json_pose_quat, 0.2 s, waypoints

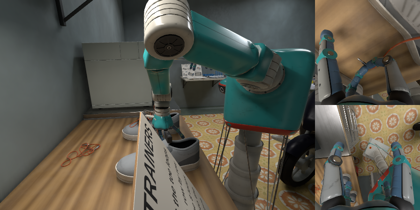R 303 -201 284, 1 0 -100, -94 34 -1, 126, tips 0 -73 123, 73 0 123, 0 72 123, -72 0 123. L 338 311 22, 0 1 -100, 69 -72 0, 0, tips 0 6 110, 90 0 113, 0 -7 111, -90 0 113. Base. Camera 100 817 364, 43 -85 -30, -89 -45 -3
{"right": {"position": [0.303, -0.201, 0.284], "rotation": [0.002, -0.573, 0.820, -0.004], "gripper": 0.126, "thumb": [0.000, -0.073, 0.123], "index": [0.073, 0.000, 0.123], "middle": [0.000, 0.072, 0.123], "ring": [-0.072, 0.000, 0.123]}, "left": {"position": [0.338, 0.311, 0.022], "rotation": [0.002, -0.928, -0.372, -0.002], "gripper": 0.000, "thumb": [0.000, 0.006, 0.110], "index": [0.090, 0.000, 0.113], "middle": [0.000, -0.007, 0.111], "ring": [-0.090, 0.000, 0.113]}, "base": [0.000, 0.000, 0.000]}

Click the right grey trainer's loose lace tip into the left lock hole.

{"right": {"thumb": [0.000, -0.072, 0.123], "index": [0.073, 0.000, 0.124], "middle": [0.000, 0.073, 0.123]}, "left": {"position": [0.338, 0.311, 0.035], "rotation": [0.003, -0.928, -0.372, -0.001], "thumb": [0.000, 0.001, 0.106], "index": [0.089, 0.000, 0.114], "middle": [0.000, 0.002, 0.104], "ring": [-0.088, 0.000, 0.114]}}
